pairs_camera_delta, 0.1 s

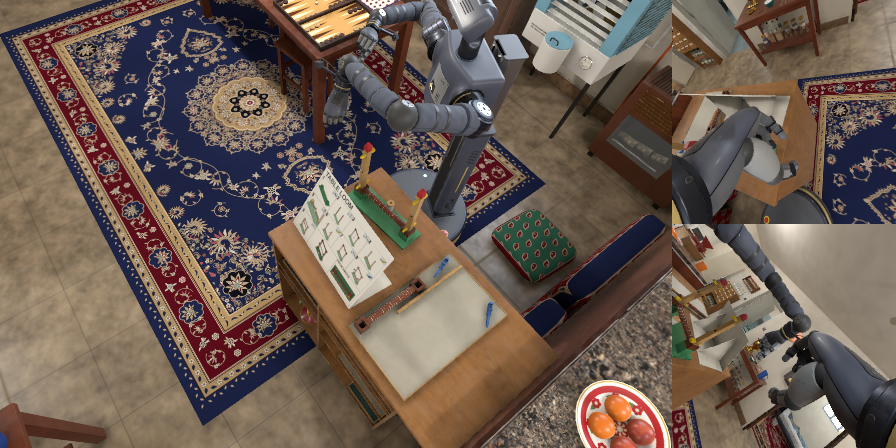R 102 -658 1718, -51 85 15, 14 25 -96, 31, tips 15 15 124, 15 78 126, 6 44 75, -10 40 66, -21 39 59. L -26 -394 1617, -11 32 94, 34 -88 34, 24, tips 15 -20 124, 15 -74 125, 7 -43 74, -10 -40 66, -21 -39 59. Base. Camera 1499, 4 -50 -87

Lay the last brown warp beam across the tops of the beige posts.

R: position x=+0 y=+0 z=+0 grip=+1 thumb thumb_x=+0 thumb_y=-1 thumb_z=+0 index index_x=+0 index_y=+0 index_z=+0 middle middle_x=+0 middle_y=+0 middle_z=+0 ring ring_x=+0 ring_y=+0 ring_z=+0 little little_x=+0 little_y=+0 little_z=+0 | L: position x=+20 y=+2 z=-12 rotation rx=+3.5 ry=+8.2 rz=-1.1 grip=+1 thumb thumb_x=+0 thumb_y=+0 thumb_z=+0 index index_x=+0 index_y=+0 index_z=+0 middle middle_x=+0 middle_y=+0 middle_z=-1 ring ring_x=+0 ring_y=+0 ring_z=+0 little little_x=+0 little_y=+0 little_z=+0 | base forward=+0 left=+0 turn_left=+0.0
